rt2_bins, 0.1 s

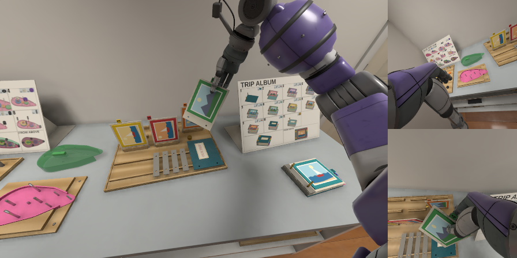R 523 -310 273, -8 53 -85, 67 -60 -43, 0, tips 15 39 124, 22 55 126, 4 54 125, -13 53 121. L 290 380 362, 0 0 -100, -100 0 0, 96, tips 15 12 123, 21 -106 124, 4 -106 125, -13 -107 122. Base. Head -29 39. Camera 177 -42 451, 68 -38 -63, -49 -87 0

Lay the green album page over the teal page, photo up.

0 110 114 122 139 133 120 253 128 128 128 128 128 128 128 128 128 128 128 128 128 128 128 128 128 128 0 128 128 128 128 128 128 128 128 128 128 128 128 128 128 128 128 128
